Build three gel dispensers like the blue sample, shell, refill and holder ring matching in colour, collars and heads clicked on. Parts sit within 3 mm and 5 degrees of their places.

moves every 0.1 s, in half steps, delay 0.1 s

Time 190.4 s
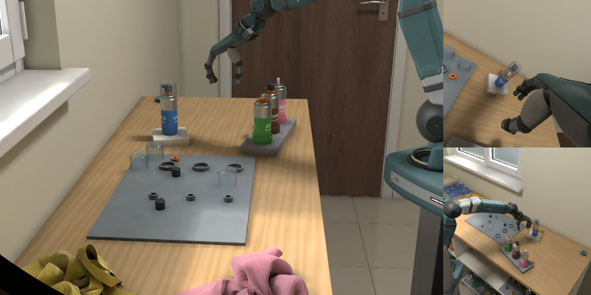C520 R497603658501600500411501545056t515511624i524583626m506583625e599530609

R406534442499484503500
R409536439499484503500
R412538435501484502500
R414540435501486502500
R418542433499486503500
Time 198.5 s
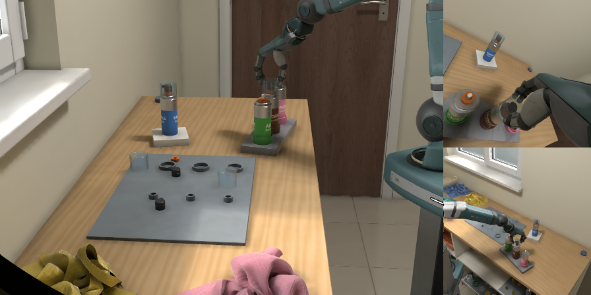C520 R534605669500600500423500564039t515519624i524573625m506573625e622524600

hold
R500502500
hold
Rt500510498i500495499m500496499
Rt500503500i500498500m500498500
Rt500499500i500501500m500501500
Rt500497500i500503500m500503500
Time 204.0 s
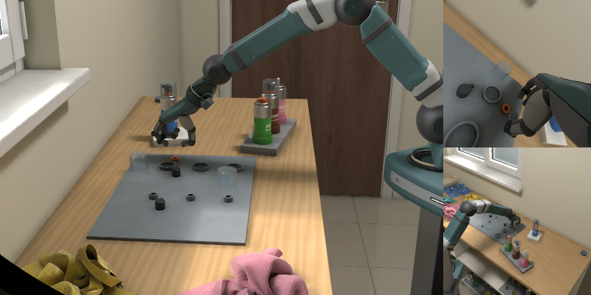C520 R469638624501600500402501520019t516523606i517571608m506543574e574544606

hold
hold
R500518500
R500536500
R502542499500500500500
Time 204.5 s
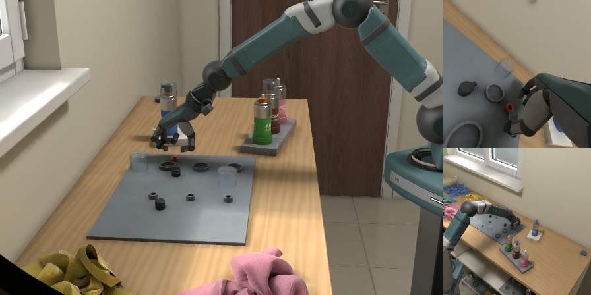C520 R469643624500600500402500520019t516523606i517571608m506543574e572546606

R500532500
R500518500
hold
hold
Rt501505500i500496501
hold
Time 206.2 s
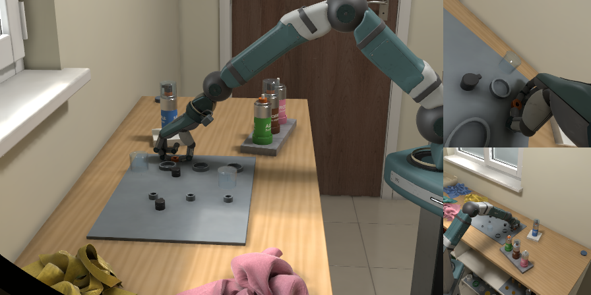C520 R469647623500600500402500520007t518530606i518562607m506544572e571547606

R511444523500504500500t500503499m500500497
R524434544500508500500m500500497
R536430565500514500500i500495498m500500497
R548432578500516500500
R555436586500518500500m500500497
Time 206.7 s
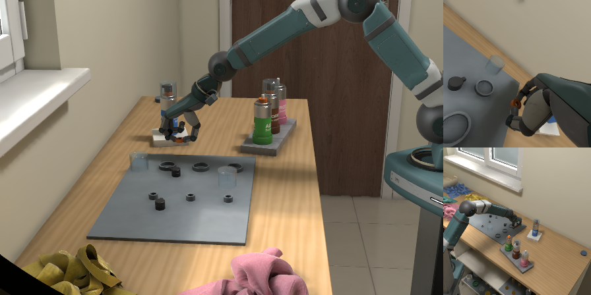C520 R474632633500600500404500527007t518531606i518562608m506544568e581539608

R559440586500518500500
R563444585499518498500
R568446585499518498500i501495498m500501498
R572448586499518498500
R576450584500520500500
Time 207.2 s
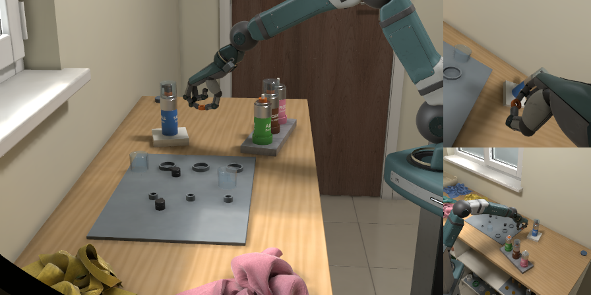C520 R490617654500600500409500542007t518531606i518562608m506544564e594533611

R579452581500520500500
R582454578499520498500
R587456575501520497500
R591458574502520499500
R596464570500522500500
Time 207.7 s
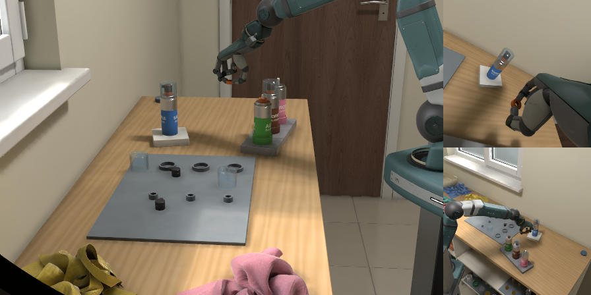C520 R510605673500600500418500558007t518531606i518562608m506545564e607528610

R597468567499522498500
R599478562499522498500
R597490556500522500500
R584510544502518499500
R564526533501512497500
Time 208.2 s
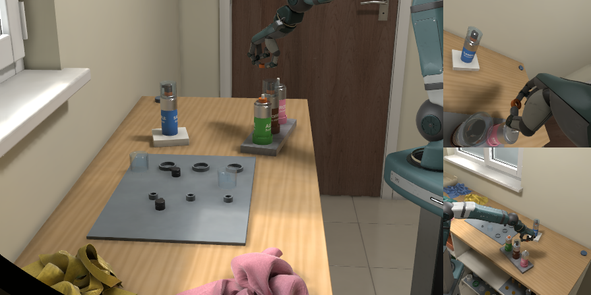C520 R534599688499600500431499573007t518531606i518562608m506545564e617525607

R538536520499508498500
R519534510
R508522503
hold
hold
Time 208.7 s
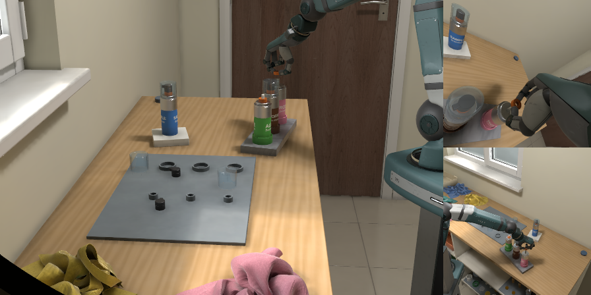C520 R541606691500600500435500576007t518531606i518562608m506545564e617526608

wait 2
R501502502
R501506502
R503506501
R503506501
R503506501t499502499m500501499
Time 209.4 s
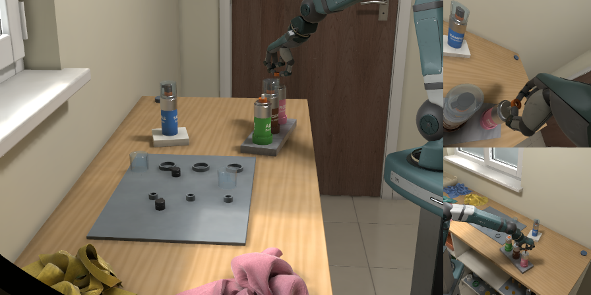C520 R541607691500600500435500576007t518531606i518562608m506545564e617526608

R501510502500500500500
R500510500
R500510500
R500510500
R500510500
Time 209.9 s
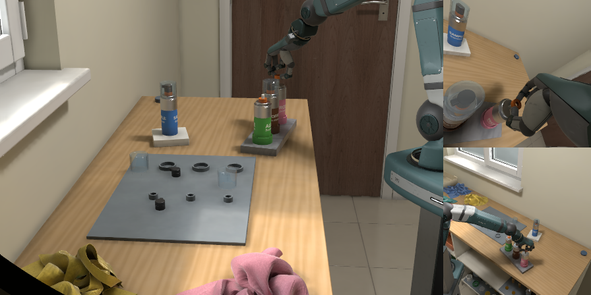C520 R541610691500600500435500576008t518531606i518562608m506546563e616526609

R500508500
R500508500
R500510500
R500510500
R500510500
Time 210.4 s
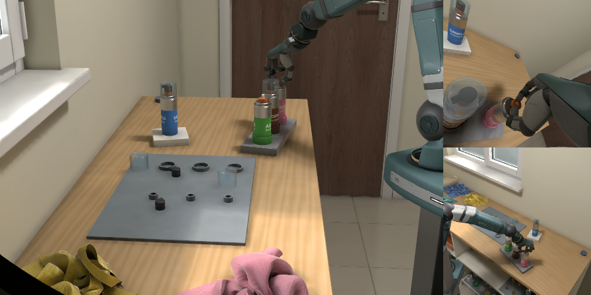C520 R541612691500600500435500576008t518531606i518562608m506546563e616526610

R500510500
R500510500
R502508499
R502506499
hold
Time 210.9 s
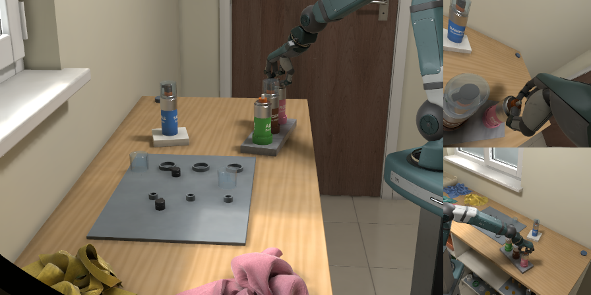C520 R541614691500600500435500576008t518531606i518562608m506546563e615526610

hold
R500500500500500500500
hold
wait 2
Rt499501499i500497498
Rt500501500i500499500
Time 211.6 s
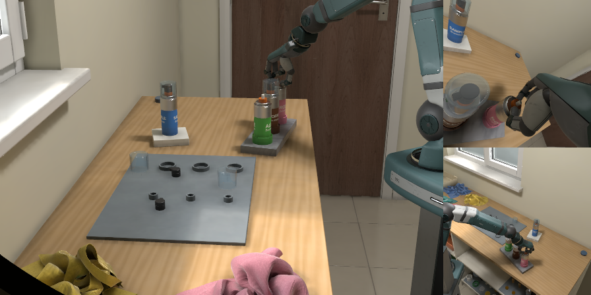C520 R541614691500600500435500576008t518531606i518562608m506546563e615526610

Rt500498500i500502500
Rt500495502i500504500
Rt500494501i500505500
Rt500496501
Rt500497500
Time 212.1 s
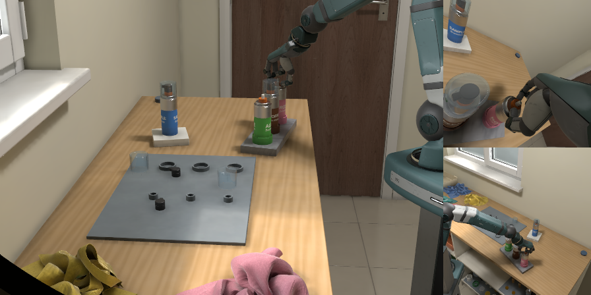C520 R541614691500600500435500576014t517527607i518566608m506546563e615526610

Rt500498499
R500496500t499495500i499504500m500499504
R500480500t499495500m500498507
R500460500t499498500m500498507
R500442500m500499507
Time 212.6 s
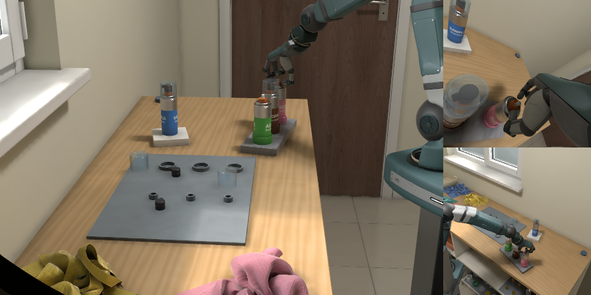C520 R541611691500600500435500576021t517521607i517571608m506544568e616526609

R500434500t500502500
R500440500m500500503
R500454500
R500476500m500500501
hold
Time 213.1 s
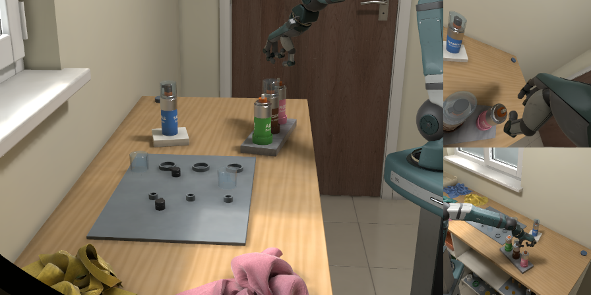C520 R541598691500600500435500576019t517523607i517571608m506543573e619525606

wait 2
Rt500499500i500500501
Rt501496506i500506508m499501508
Rt502485515i501518516m499510530
Rt502474517i504528515m499537547
Rt498470510i505526508m501559541
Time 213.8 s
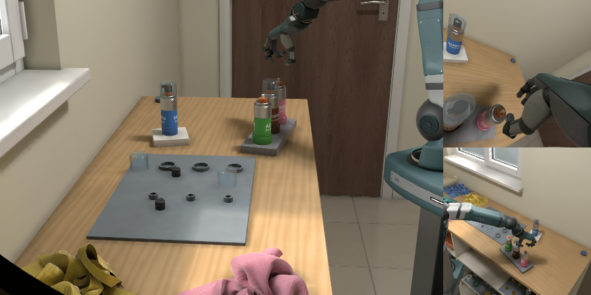C520 R541597691500600500435500576046t519510621i518590623m505552604e619525606

Ri503515501m501554522
Ri504505500m501529504
Rt499496499i503502500m501511500
hold
Rm500503500
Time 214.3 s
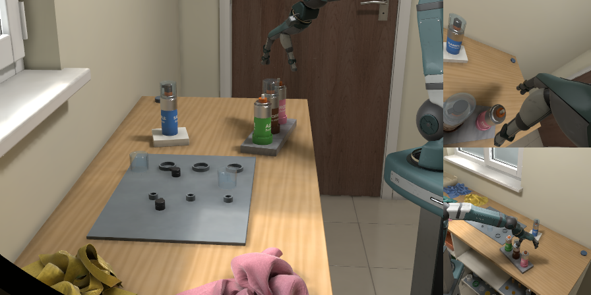C520 R541597691500600500435500576096t516488623i524605624m507605626e619525606

R497496497t500509501i500491501m500490499
R486484491500496500500t500511501i500485501m500489499
R467476481500492500500t500513501i500486501m500489500
R444482466500486500500t499512500i500489500m500488500
R424496454500482500500t500512500i500489500m500488500
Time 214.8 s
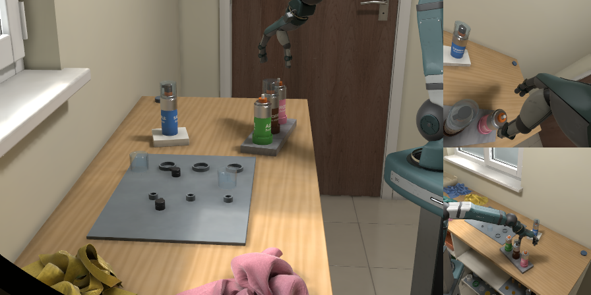C520 R535594688500600500431500572074t515502624i524589626m507593625e618525606

R413508442500478500500t500512500i500489500m500488500
R407512433500478500500t500512500i500489500m500488500
R410518428498478501500t500502500i500500499m500499500
R413520425500478500500t500499500i500498500m500498500
R417524421500478500500t500503500i500498500m500497500
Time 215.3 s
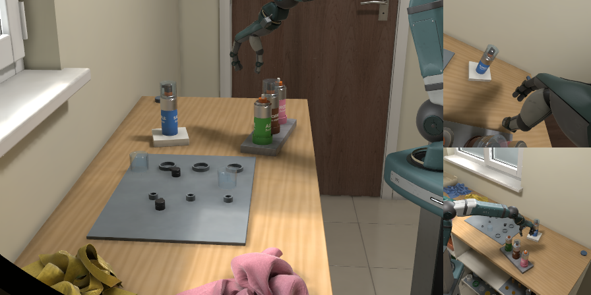C520 R514597672501600500418500558052t515513625i524579625m507581625e610527608

R420526415501478502500t500504500
R423528414499478503500t500505500m500496500
R426530411498480501500t500502500i500498500m500499500
R432530408498480501500t500506499i500496499m500497499
R436532407501478502500t500501500i501500500m500499500
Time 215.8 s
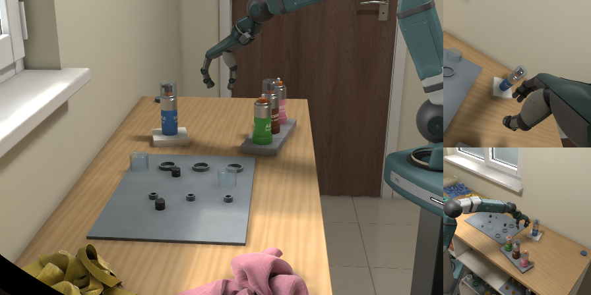C520 R495604651501600500409501541041t515518624i524574625m507575625e600529607

R439532404501478502500i500501500
R442534402500480500500m500501500
R447534403498480501500m500501500
R451536401498480501500
R454538400498480501500
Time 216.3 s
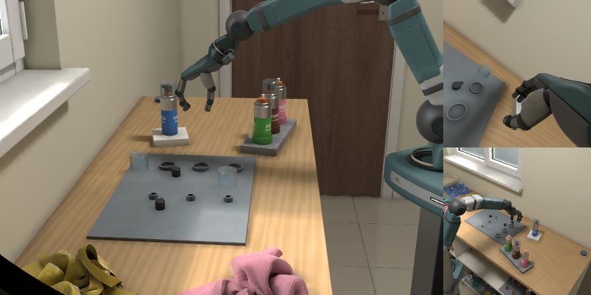C520 R481613628500600500403500524041t515519625i524575625m507575625e591533604

R458542398498482501500
R463542401499482503500
R471544408501484502500
R478544423500486500500
R484542442500490500500
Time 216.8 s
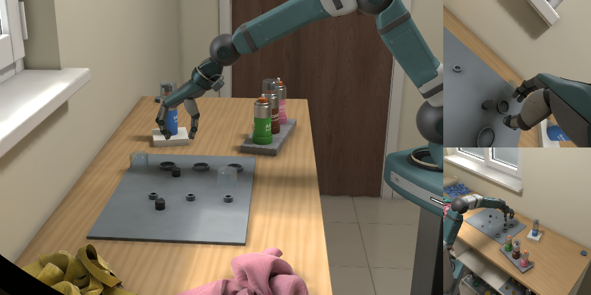C520 R473624605500600500400500509041t515518625i524575625m507575625e583537599

R491536465
R496528484
R500516494500500500500
hold
hold
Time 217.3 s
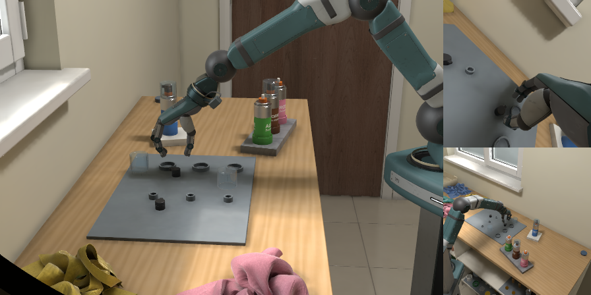C520 R471630601500600500400500506041t515518625i524575625m507575625e580539598

hold
R500514496494506502500
R500528494490514502500
R500540494487518501500
R499544498487518501500
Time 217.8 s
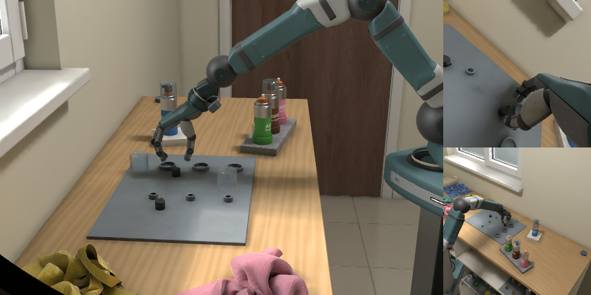C520 R471635599499600494401500514041t515518625i524575625m507575625e578540598

R500538500
R500528500496504501500
R502516499
hold
hold
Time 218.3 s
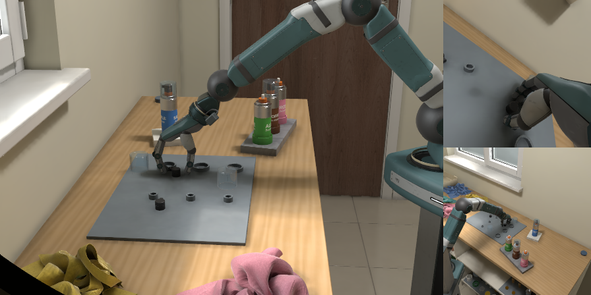C520 R471641599498600490402500519041t515518625i524575625m507575625e576542598

Rt500505500i500495500m500495500
hold
Rt500505500i500495500
Rt500505500i500495500m500495500
Rt500504500i500495500m500495500
Rt500505500i500495500
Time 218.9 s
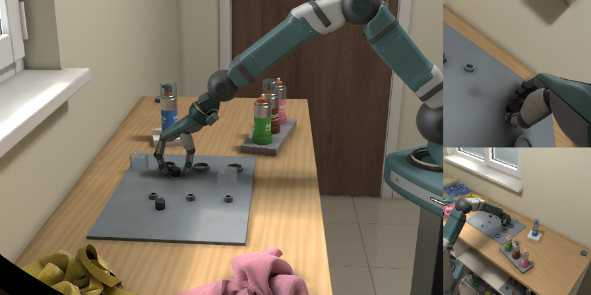C520 R471641599498600490402500519029t515525625i524568625m507569625e576542598

Rt500505500i500495500m500495500
Rt500502500i500495500m500498500
Rt500499500i500495500m500501500
Ri500495500m500501500
Ri500495500
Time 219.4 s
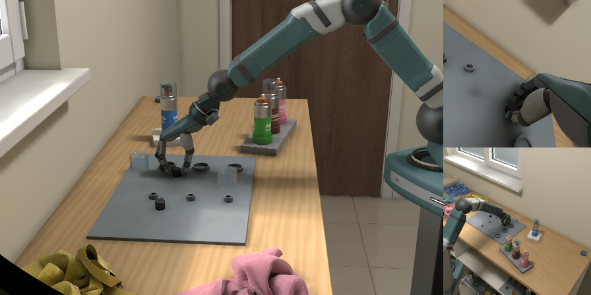C520 R471641599498600490402500519022t516527625i524561625m507567626e576542598

Ri500494500
Rt500505499i500499499m500498499
Rt500510498i499499499m500496499
R501496502
R500478504500500500500i499496499
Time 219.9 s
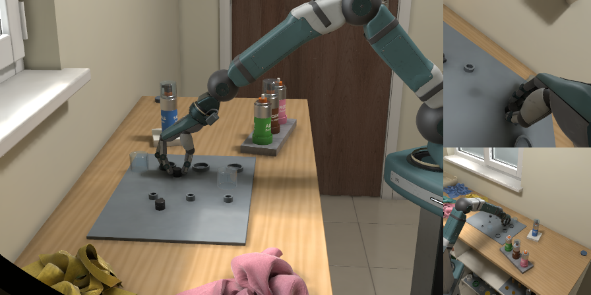C520 R471641599498600490402500519020t515528624i524559626m507566625e576542598

R502454510500502500500t501508498m500496498
R508436531500506500500
R517426555500510500500
R524428579500514500500
R530434589500516500500
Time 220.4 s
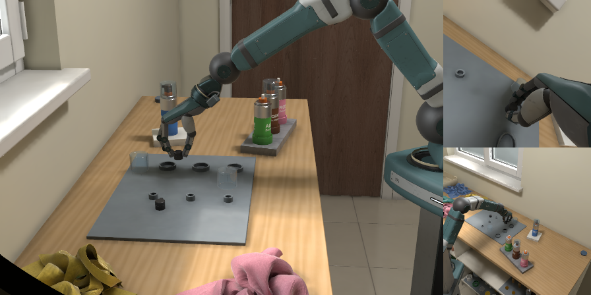C520 R473627607498600491403500524019t515529624i524559626m507566625e584536600

R536444598500518500500
R541450600500520500500t502509498i499495498m499496499
R546454602500520500500t502507498
R550456601500520500500t502509498
R555458601499520498500t501510498i499494498m500496499
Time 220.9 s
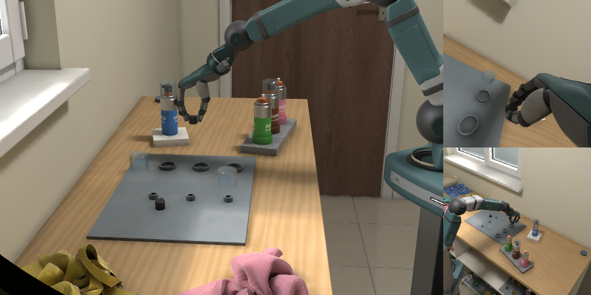C520 R483614631495600491408499540019t516528624i524559625m506565625e595531605

R558462600499522498500t501511498m500495499
R563464600500522500500
R568468598502522499500
R571468595502522499500t501511497
R577470592502522499500
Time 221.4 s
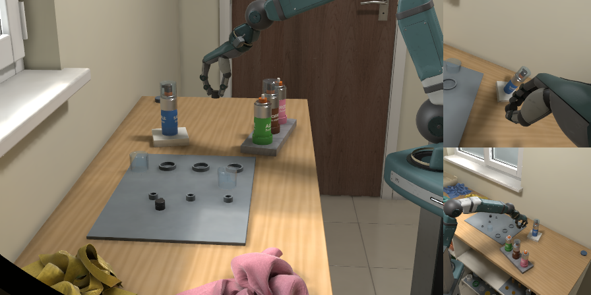C520 R499604655494599492418500557018t515529625i524559625m506565625e604528607

R582472588501522497500
R585474587499524498500
R588478584500524500500
R591482580502524499500
R596486574502522499500
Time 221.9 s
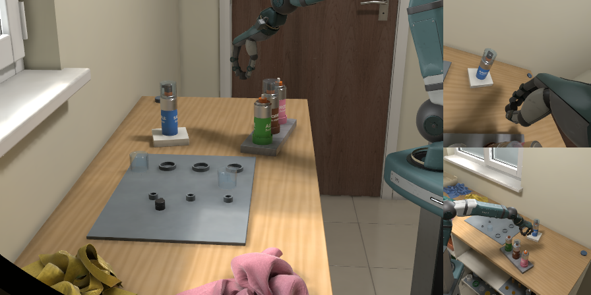C520 R519598676492599493431500573018t515529624i524559625m506565625e614526607

R593490569501522497500
R585500557499520498500
R569510544500516500500
R545522527500510500500
R526526516t502509498m501496498
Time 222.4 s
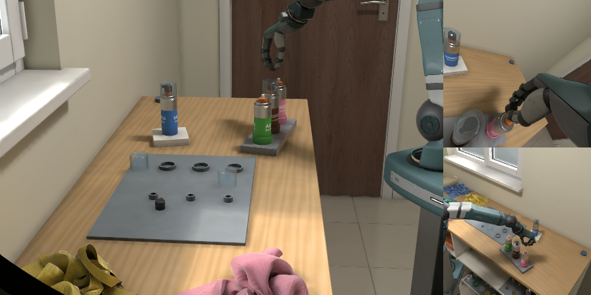C520 R539597689491599495445500583018t515529624i524559625m506565625e619525606

R512520508499502498500t501507498i499495498m501497498
hold
Rm500497499
Ri499496499
hold
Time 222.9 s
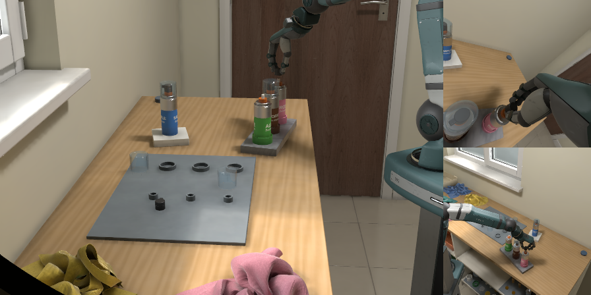C520 R541601691492600494446500584019t515528624i524558625m507565625e619525606

R501502502
R501504502
R503506501
R503508501
R503508501
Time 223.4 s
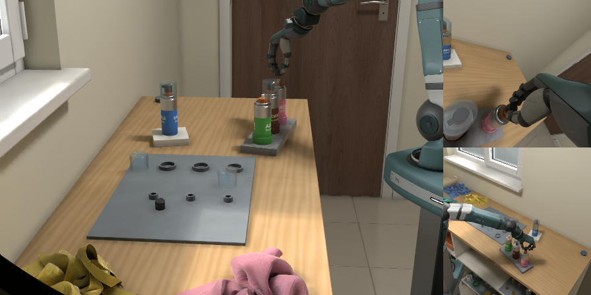C520 R541601691492600495446500584019t515528624i524559625m507566625e618525607

R501510502
R500510500
R500510500501500502500
R500508500
R500508500
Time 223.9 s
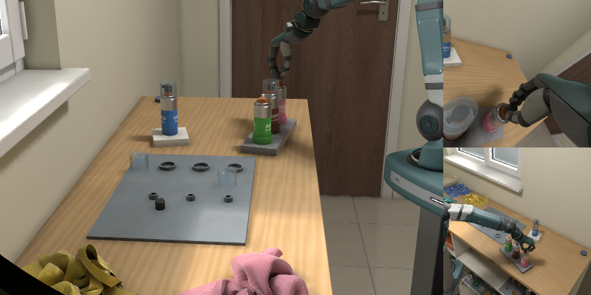C520 R541604691492600495446500584018t515528624i524559625m507566625e618525607

R500512500t502509498i499494498m500496499
R500512500t502510498m500495499
R500510500i498493498
Rt502511498
hold
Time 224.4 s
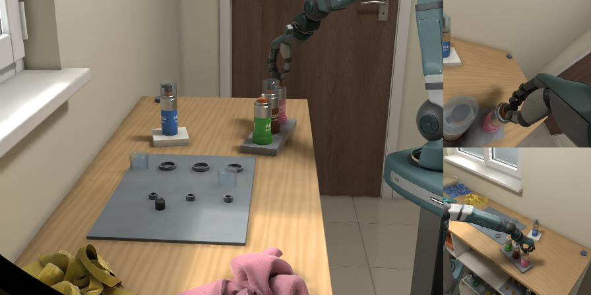C520 R541605691491600495446499584018t515528624i524558625m507565625e618525607

hold
R500500500500500500500
hold
hold
hold
R500500500
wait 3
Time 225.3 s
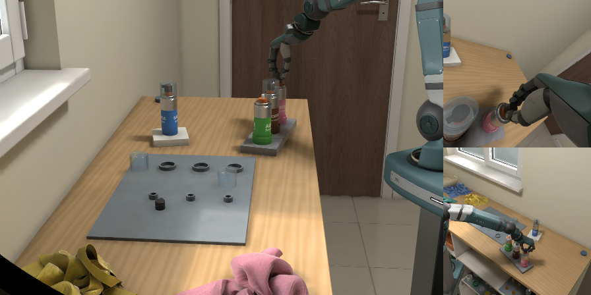C520 R541604691492600495446499584018t516528625i524559626m507565625e618525607

Rt502510497i499494498
Rt501505499i499497499m500498499
Rt500499500i500501500m500501500
Rt500498500i500503500m500503500
Rt500496500i500504500m500504500
Rt500490500i501514500m500511500
Rt500492500i500514500m500509500
Rt500495500i500510500m500504500
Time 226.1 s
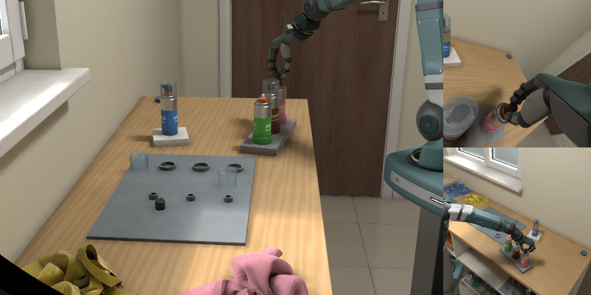C520 R541605691492600495446499584033t515522625i524568626m507573625e618525607

Rt500499500m500499500
Rt500501500
hold
R499496498501496497500
R497488497503488492500
R497480497506482489500
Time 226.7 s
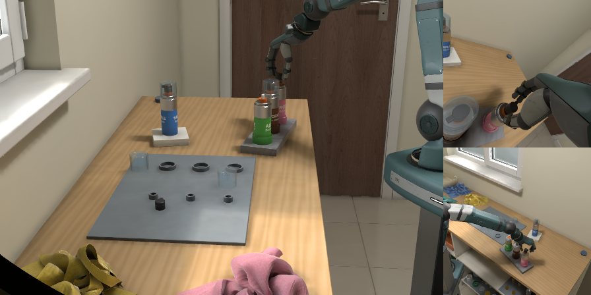C520 R541604691493600496444500583039t515520625i524574626m507574625e618525607

R497476497508480488500
R497480497505484491500
R497488497503492497500
hold
hold
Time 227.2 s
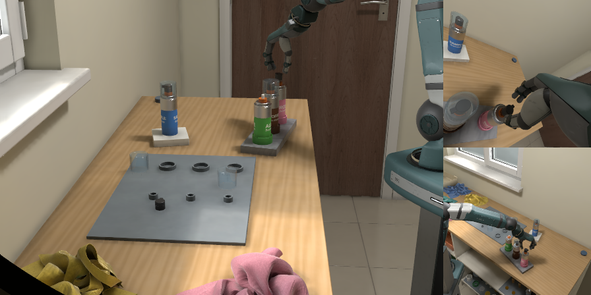C520 R540600691500600500435500576039t515520625i524574626m507574625e618525606

Rt500502500i500498500m500499500
Rt500506500i500494500m500495500
Rm500495500
Rt500505500i500494500m500495500
Rt500505500i500494500m500495500
Rt500505500i500494500m500495500
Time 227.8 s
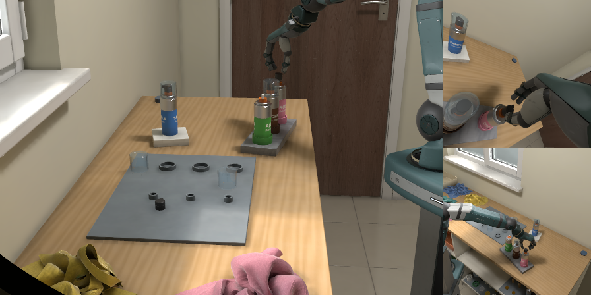C520 R540600691500600500435500576027t515526625i524567626m507569625e618525606

Rt500505500i500494500m500495500
Rt500505500i500494500m500495500
Rt500505500i500494500m500495500
Rt500505500i500493500m500495500
Rt500505500i500493500m500495500
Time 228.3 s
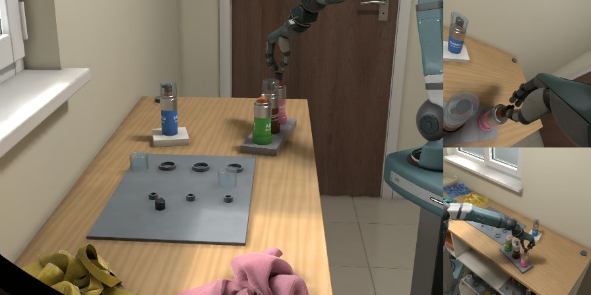C520 R540600691500600500435500576011t516533625i524558626m507561626e618525606

Rt499505500i500493500m500494500
Rt499506500m500494500
Rt500506500m500494500
Rt500503499i499498499m500498499
R500502500t501507497i499497498m500497498
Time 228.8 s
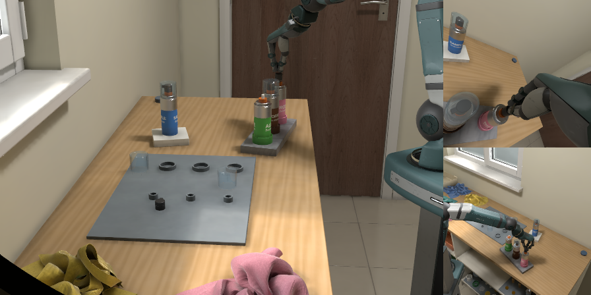C520 R540600691500600500435500576000t515541625i524551626m507553626e618525606

R500506500t501509497i499495498m499496498
R500510500t501507498i499497499m500497499
R500512500t500503500i499498500m500499500
R500512500t500502499
R501516502t501506498i499496498m500498499
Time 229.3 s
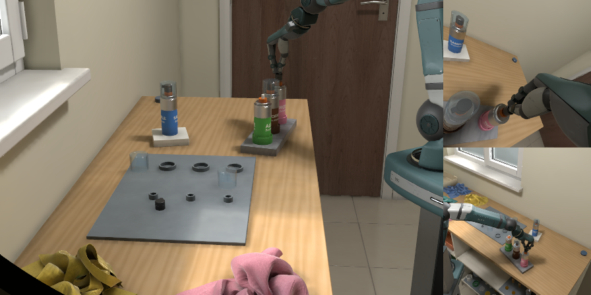C520 R541601690500600500435500576000t515543624i524551626m507551625e618525607

R501520502
R500524500t501509497i499496498m500498499
R500528500t501510496i498492497m499497499
R500532500
R499502503500500500500
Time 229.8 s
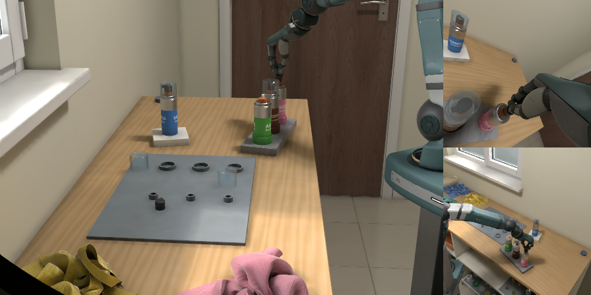C520 R541602690499600501435499576000t515542624i524549625m506549623e618525607

R499500503499500498500
hold
Ri498497499
hold
Ri498494498
